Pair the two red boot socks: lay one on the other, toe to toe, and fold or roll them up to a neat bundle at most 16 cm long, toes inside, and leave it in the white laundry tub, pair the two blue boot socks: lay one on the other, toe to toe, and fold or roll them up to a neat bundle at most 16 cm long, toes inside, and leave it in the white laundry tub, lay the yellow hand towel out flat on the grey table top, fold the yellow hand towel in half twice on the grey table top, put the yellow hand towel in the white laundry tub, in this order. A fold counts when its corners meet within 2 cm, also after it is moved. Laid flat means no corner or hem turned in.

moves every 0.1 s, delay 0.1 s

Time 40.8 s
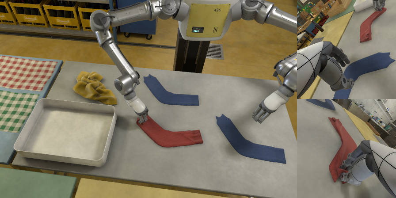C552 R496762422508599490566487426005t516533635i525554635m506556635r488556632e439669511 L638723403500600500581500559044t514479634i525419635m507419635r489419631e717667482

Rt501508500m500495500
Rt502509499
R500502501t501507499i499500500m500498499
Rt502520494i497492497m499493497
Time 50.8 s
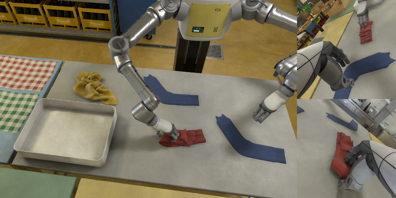C552 R527762395511599496597489477055t513515634i524587636m506587635r489587631e466684476 L638723403499600500581500559044t514479634i525419635m507419635r489419631e717667482

R503501500t501505500i500495500m500495500r500495500
R504501500i500495500m500495500r500495500
R503501500t501504500i500495500m500495500r500495500
R503501501t501504500i500494500m500495500r500495500
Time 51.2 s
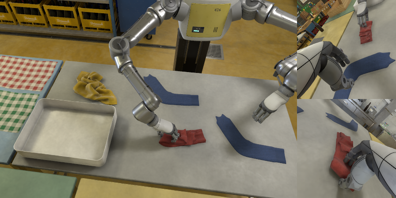C552 R529762395511599496597489477047t513519634i524582636m506582635r489582631e466684475 L638723403499600500581500559044t514479634i525419635m507419635r489419631e717667482

R503501501m500495500r500495500
R503501500t500503500i500494499m500495500r500495500
R503501500t500503500i500494499m500496500r500495500
R503501501t501504500i500495500m500496500r500495500
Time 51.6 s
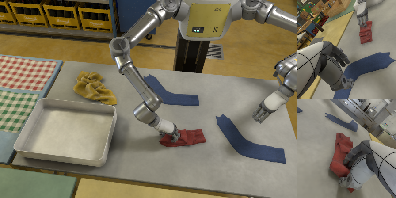C552 R530762395511599496597488477037t514522634i525576635m506576635r489576631e467684475 L638723403499600500581500559044t514479634i525419635m507419635r489419631e717667482

R502501501m500496500r500495500
R502501500t501504500i500496500m500496500r500495500
R503501500i500495500m500496500r500495500
R503501501t501504500m500496500r500495500
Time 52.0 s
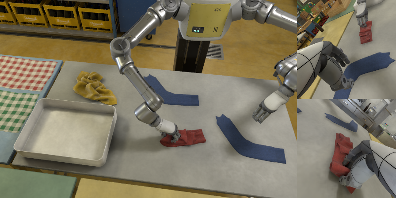C552 R531762394511599496597488477028t515526634i525571635m506571635r489569631e467684474 L638723403499600500581500559044t514479634i525419635m507419635r489419631e717667482

R502501501t501504500i500496500m500496500r500495500
R502502500t501504500i500495500m500497501r500495500
R503502500t501504500m500496501r500495500
R503502501t501505500i500495500m500496500r500495500
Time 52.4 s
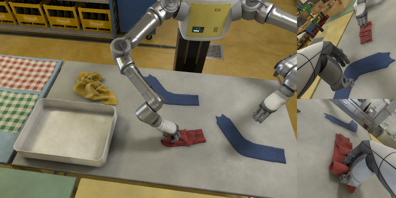C552 R533762394511599496597488477020t515530634i525566635m506566635r489563631e468684474 L638723403499600500581500559044t514479634i525419635m507419635r489419631e717667482

R502502501t501505500i500495500m500496500r500495500
R502502500t501505500i500496500m500496500r500495500
R502502501t501505500i500495500m500496501r500495500
R501502501t501506500i500495500m500496500r500494500
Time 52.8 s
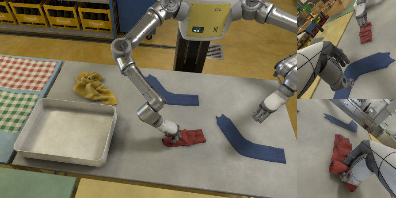C552 R534761393511599496597488477011t516533635i525560635m507561635r489557632e469684473 L638723403499600500581500559044t514479634i525419635m507419635r489419631e717667482

R500503501t501507500i500495500m500495500
Rt501503499i500493499m500495500
Ri500498499m500494500
Rt502514497i499494498m500497499
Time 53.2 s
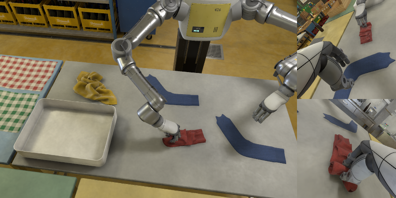C552 R535761393511599496597488477008t515531635i525556636m507557636r489552632e469684473 L638723403499600500581500559044t514479634i525419635m507419635r489419631e717667482

Rt503528492i497488495m499495497
Rt505539484i495481491m499491494
Rt505541482i495479490m499489494
Rt505540482
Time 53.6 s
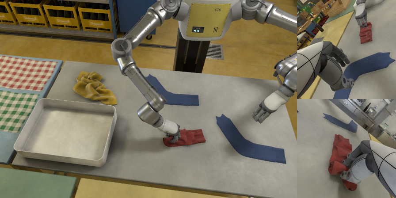C552 R534761393511599496597488477004t516536635i527555636m507558636r489553632e469684473 L638723403499600500581500559044t514479634i525419635m507419635r489419631e717667482

R501500502501499503500t505539482
R504493502502498507500t505540482i494478490m499488494
R510485502503496513500t505539482e516476483
R517475502503493518500t505539482
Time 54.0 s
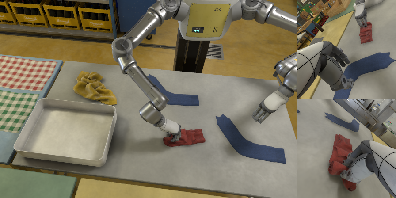C552 R536759394501600499598498480004t516537635i526556636m507558636r489553632e472679470 L638723402500600501581500559044t514479634i525419635m507419635r489419631e717667482

R523470503503491521500t505540482m499487494
R527472504503489522500t505540482
R530478505502488522500t505540482
R531484505501488522500t505540482e548480476 Le499502498
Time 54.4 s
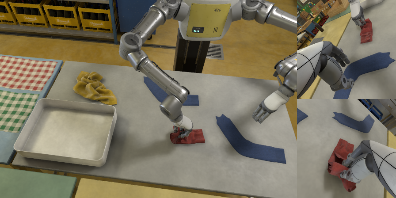C552 R544749395475597501596525493003t516537635i526555636m509558636r489553632e481669463 L638723403500600500581500559044t514479634i525419635m507419635r489419631e718667482

R529490505500489519500t505541481i493479490e547486479
R523494504500491514500t505541481e538491486
R514497503500494509500t505541481m497487494
Rt505541481i493479490
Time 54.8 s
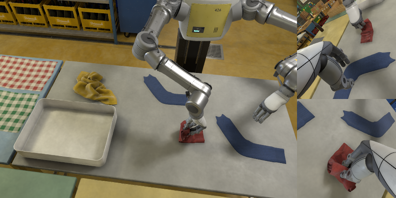C552 R554745396452588495587548507003t516537635i527554636m509558636r489553632e498662455 L638723402499600500581500559044t514479634i525419635m507419635r489419631e717667482

R500499502t506541481m497486494
Rt506541481
Rt506541481m500487493
Rt506541481i494478489
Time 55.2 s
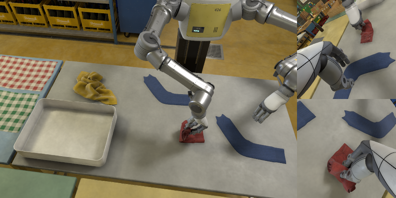C552 R554745396450587495586550508003t516536635i526555636m504556636r489553632e501661454 L638723403499600500581500559044t514479634i525419635m507419635r489419631e717666482

Rt506541481
Rt506541481
Rt506541481
Rt506541481
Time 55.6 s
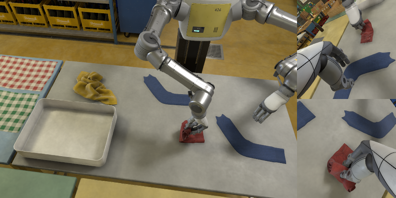C552 R555745396450587495586550508003t516536635i525555636m508557636r489553632e501661454 L638723403499600500581500559044t514479634i525419635m507419635r489419631e718666483

R505501502499498504500t506541481
R513503503499495508500t506541481
R524507504498491513500t506541481
R532513505497489517500t506541481
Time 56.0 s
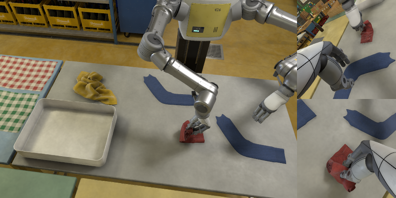C552 R559746396442581490580559513003t516536635i525555636m508557636r489553632e509661452 L638723403500600500581500559044t514479634i525419635m507419635r489419631e718666483

R535519506496489517500t506541481
R532521506496491515500t506542481
R523519505497493510500t506542481
R515514504498496506500t506542481e529513500
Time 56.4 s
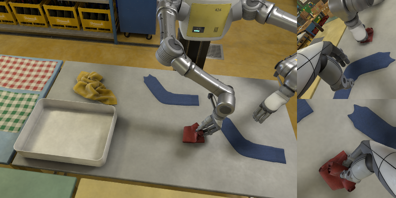C552 R571753398429567479564574519003t516536636i525555636m508557636r489553632e526665450 L639723403499600500581500559044t514479634i525419635m507419635r489419631e717666482

R507508503t506542481e518507500
Rt506542481
R499500501500499500500t506542481
Rt506542481
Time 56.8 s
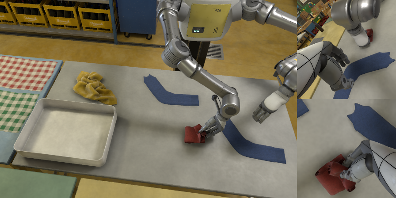C552 R574756398427564477561577519003t516536636i525555636m508557636r489553632e533668450 L638723403499600500581500559044t514479634i525419635m507419635r489419631e717667482

Rt506542480
Rt506542480
Rt506542480
Rt506542480
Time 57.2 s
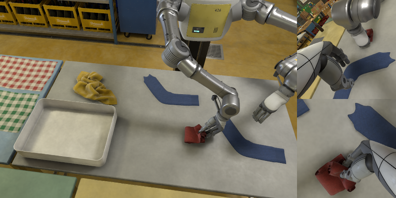C552 R574757398427564476561577519003t516536636i525555636m508557636r489553632e533668450 L638723403499600500581500559044t514479634i525419635m507419635r489419631e717667482

R497498502t506542480
Rt506542480
R498499501t506542480
Rt506542480
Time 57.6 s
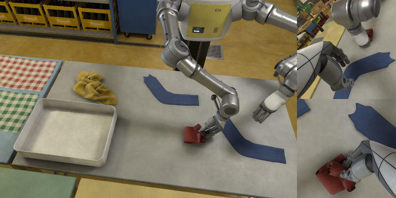C552 R574756398427564476561577519003t516536636i525555636m508557636r489553632e532668450 L638723403499600500581500559044t514479634i525419635m507419635r489419631e717667482

Rt506542480
Rt505540482i495479490m497488494r500500499
Rt502524490i499493496m498500497r500509501
Rt499498498i501517502m499512500r500524501
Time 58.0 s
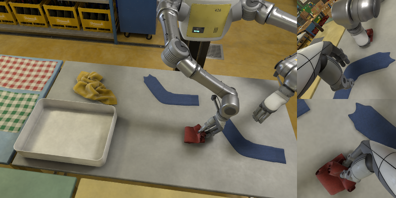C552 R574756398427564476561577519003t516536636i525555636m507557636r489553632e532668450 L638723403499600500581500559044t514479634i525419635m507419635r489419631e717667482

Rt497481499i500524500m500523500r500527500
Rt496476500i500525499m500519500r500518499
Rt497483500i499516498m500515499r500510499
Rt499495499i499506499m500506499
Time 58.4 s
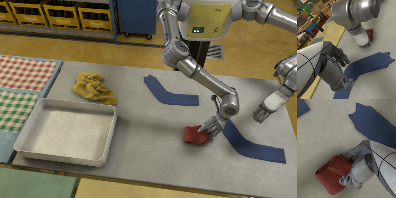C552 R574756398427564476561577520048t513517634i526582635m507581635r489582632e532668450 L638723403499600500581500559044t514479634i525419635m507419635r489419631e717667482

Ri499503500m500503500
Rt500501500
hold
R500497501
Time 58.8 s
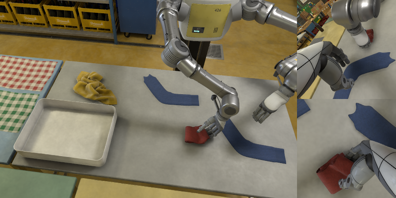C552 R574756398427564476561577520049t513517634i525583635m507583635r489584632e532668450 L638723403499600500581500559044t514479634i525419635m507419635r489419631e717667482

R502488501
R502478501500501497500
R497468501501503491500
R490465500503505484500i500499500
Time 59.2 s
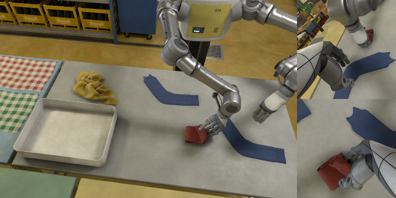C552 R575750398429566477564575519050t513518634i525585635m507584635r489584632e531665450 L639723402499600501581500559044t514479634i525419635m507419635r489419631e717667482

R480473499504507477500e448489505
R473484499505508472500e438501509
R469490499505509471500e437509513
R469493499505509471500e442515516
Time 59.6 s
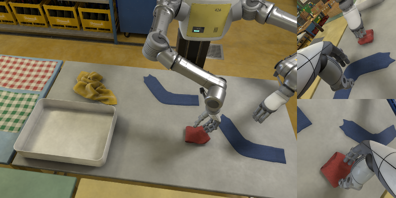C552 R566741398458590489589543514050t513518634i525584635m507584635r489584632e503660453 L638723403499600500581500559044t514479634i525419635m507419635r489419631e717666482

R470493499505509471500
R471493499505508473500
R477495499504506478500
R484498500502504485500
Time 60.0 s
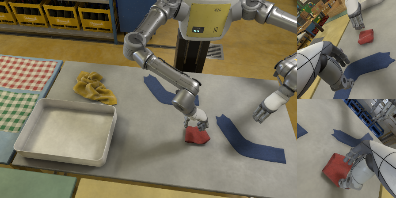C552 R557739397494600498600506506050t513518634i525584635m507584635r489584632e483668461 L638723403499600500581500559044t514479634i525419635m507419635r489419631e718667483

R492499500501503493500
R498499501
hold
hold
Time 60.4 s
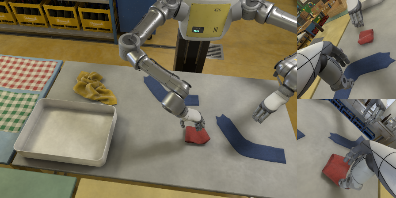C552 R555739397500600499600500503050t513518634i525584635m507584635r489584632e480670463 L638723403499600500581500559044t514479634i525419635m507419635r489419631e718667482

hold
R500507501500502498500t500499500i500501500r500501500
R501515501500505496500t499496500i500504500m500504500r500504500
R502522502500508495500
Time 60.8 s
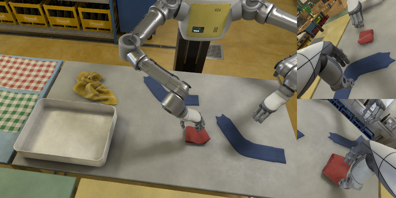C552 R555741397502600499600498501051t513517634i525584635m507584635r489585632e480671463 L638723403499600500581500559044t514479634i525419635m507419635r489419631e717667482

R502525502499509494500e496516504
R502527502499509494500
R502525501499508495500
R502523502499506497500
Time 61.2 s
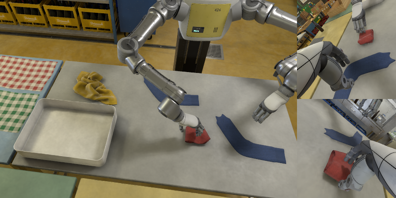C552 R557752397510600498599490488057t513514634i525588635m507588635r489588632e477677465 L638723403499600500581500559044t514479634i525419635m507419635r489419631e717667482

R501522502
R500517501500501499500
R500512501
R500506501
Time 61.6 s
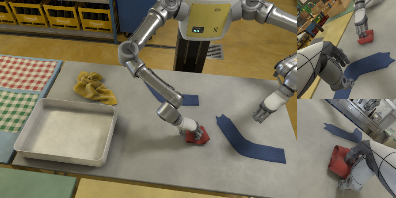C552 R557760397512599498598488484057t513514634i525588635m507588635r489588632e478684466 L638723403499600500581500559044t514479634i525419635m507419635r489419631e718667482

hold
hold
hold
hold
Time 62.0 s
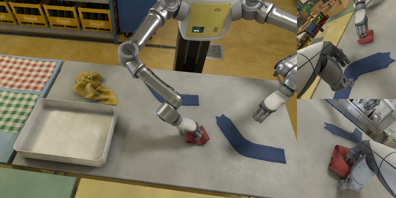C552 R557761397513599497598487484057t513514634i525588635m507587635r489588632e478685467 L638723403499600500581500559044t514479634i525419635m507419635r489419631e717667482

hold
R501502501t501503500i500498500m499499501r500498500
R502502501t501506500i500495500m500496501r500495500
R503502501i500495500m500496501
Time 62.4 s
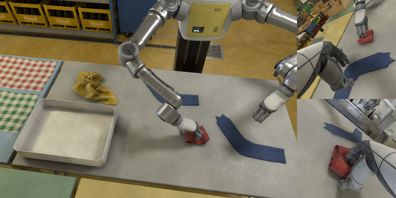C552 R558761397513599497598487485052t513517634i525585635m507585635r489586632e478685467 L638723403499600500581500559044t514479634i525419635m507419635r489419631e717667482

R503502501t501504500i500495500m500496500r500495500
R503502501t501504500i500495500m500495500r500494500
R503502501i500495500r500494500
R502502501t501504500i500496500m500496501r500494500
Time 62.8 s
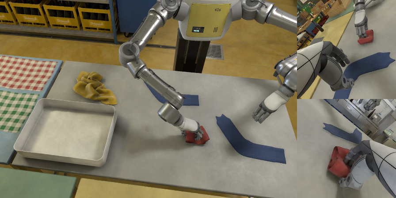C552 R559761397513599497598487484042t514521634i524580635m507580634r489580632e479685466 L638723403499600500581500559044t514479634i525419635m507419635r489419631e717667482

R502503501t501504500i500496500m500497501r500494500
R502503501t501504500i500496500m500496501r500494500
R502503501t501504500i500496500m500496501r500494499
R503503501t501504500i500496500m500496501r500494499
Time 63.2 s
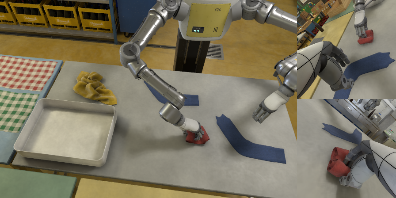C552 R561761397513599497598487484033t514525634i524575635m507575635r489572632e480685466 L638723403499600500581500559044t514479634i525419635m507419635r489419631e717667482

R503503501t501505500i500496500m500496500r500494500
R502503501t501505500i500497500m500496500e507498495
R502503501t501505500i500497501m500496501r500495500e507498495
R502503501t501505500i500497501r500494500e506502497
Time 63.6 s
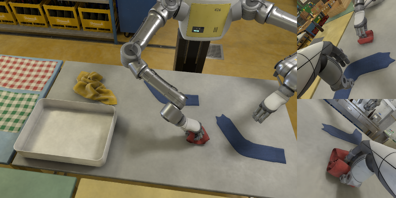C552 R562761396513599497598487484024t515529634i524570635m507569634r489566632e481684465 L638723403499600500581500559044t514479634i525419635m507419635r489419631e717667482

R503504501t501506500i500496501m500496501r500494500
R503504501t501507500i500495500m500496501r500494500
R503504501t501503499i500494499m500496500r500494499
R503505501i500494500m500495500r500493499
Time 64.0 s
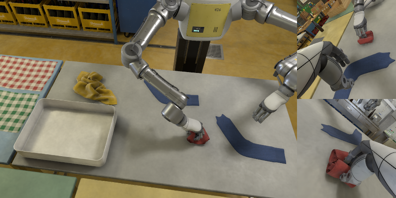C552 R563760396513599497598487484017t515531635i525565636m507565635r489559632e482684464 L638723403499600500581500559044t514479634i525419635m507419635r489419631e717667482

R502505501i500495500m500495500r500494499
R501504501i500495500r500495500
Rt501505499i500494499m500496500
Ri500494499m500495500
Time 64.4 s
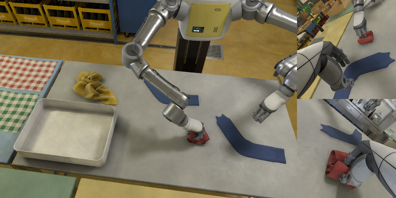C552 R564760396513599497598487484016t515527635i525559636m507560635r489554632e482684464 L638723403499600500581500559044t514479634i525419635m507419635r489419631e717667482

Ri500499499
Rt502514497i499495498m499498499r500499499
Rt503528492i497488495m499495497
Rt505539485i496481491m499491495
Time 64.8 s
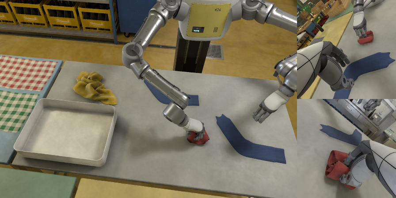C552 R565760396513599497598487484011t515530634i525557635m506558635r489553632e483684464 L638723403499600500581500559044t514479634i525419635m507419635r489419631e717667482

Rt505539484i496480490
Rt504537485
R499499502t504536485i496480491m499490495
R501489501t504537484i496479490m499489495r500497499
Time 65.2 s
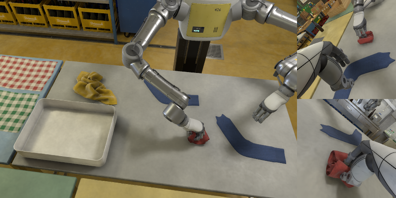C552 R565760396512599497598487485008t516533634i525557635m506559635r489554632e482684464 L638723403499600500581500559044t514479634i525419635m507419635r489419631e717667482

R502476500500502501500t505537484
R501461499500505501500t505537485i495479491m500488495e495474499
R495455498501512500500t504537485e491464501
R487457497502520501500t505537484i496477490e485459506
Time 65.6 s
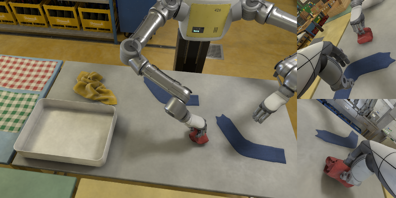C552 R564746395511599497596488476008t516533634i524557636m507558636r489553632e479673464 L638723402499600501581500559044t514479634i525419635m507419635r489419631e718666482

R482461496503525501500t505538484i496476489m499487494e486458508
R480465495503526501500t505538484
R480464495503526500500t505539483
R481467496503526500500t505539483m499487494
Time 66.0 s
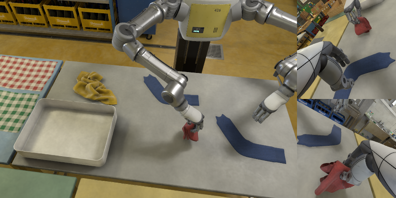C552 R557733393509600497584491446007t516533635i525556636m506558636r489553632e474659467 L638723403499600500581500559044t514479634i525419635m507419635r489419631e718667483

R481466496502526501500t505539483
R481466495502526501500t505539483
R483471496502523501500t505539483
R487478497502517500500t505539483
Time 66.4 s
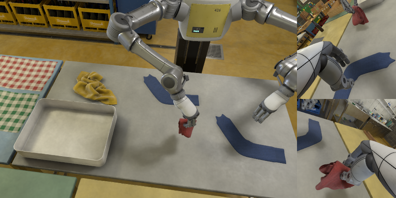C552 R549718390507600497558494419007t516533635i525556636m505557636r489553632e469649472 L638723403499600500581500559044t514479634i525419635m507419635r489419631e717667482

R492487499502510500500t505539483
R497494500501505500500t505539483
Rt505539483
Rt505539483
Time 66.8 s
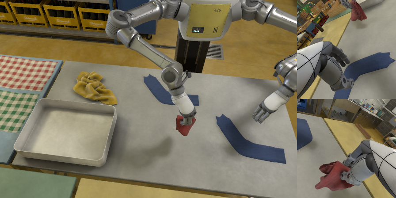C552 R546714389507600499547496412007t516533635i525556636m505557636r489553632e468647474 L638723403499600501581500559044t514479634i525419635m507419635r489419631e717667482

Rt505539483
Rt505539483
Rt505539483
Rt505539483
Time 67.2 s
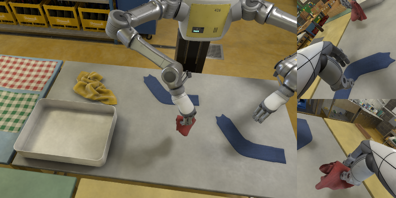C552 R546714389506600499547496412007t516533635i525556636m505557636r489553632e468647474 L638723403499600500581500559044t514479634i525419635m507419635r489419631e717667482

R501500501t505539483
Rt505539483
R500499501t505539483
Rt505539483
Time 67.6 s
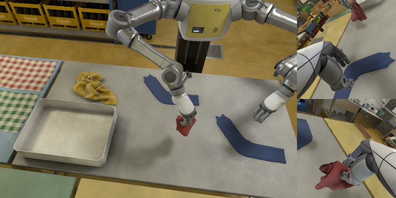C552 R547714389506600499547496412007t516533635i525556636m505557636r489553632e468647474 L638723403499600500581500559044t514479634i525419635m507419635r489419631e717667482

Rt505539483
Rt505539483
Rt505539483
Rt505539483
